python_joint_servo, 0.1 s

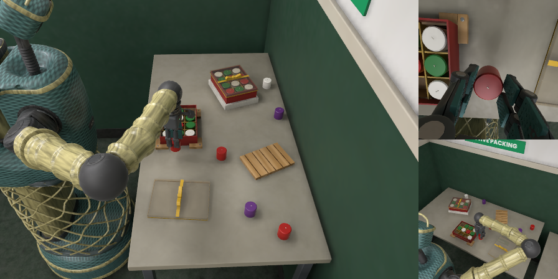R joints 120 40 70 127 -72 -77 -90, 551 -73 111, 1 0 -100, -16 -99 0, 40. Torso joints 512. Base. Camera 697 -1057 1098, -1 71 -71, 100 2 1
arm.servo_j([2.090, 0.704, 1.229, 2.220, -1.263, -1.351, -1.563])
arm.gripper.move(0.040)
torso.move(0.512)
base.move(0.000, 0.000, 0.000)

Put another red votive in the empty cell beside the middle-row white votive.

arm.servo_j([2.094, 0.612, 1.266, 2.202, -1.227, -1.338, -1.545])
arm.gripper.move(0.030)
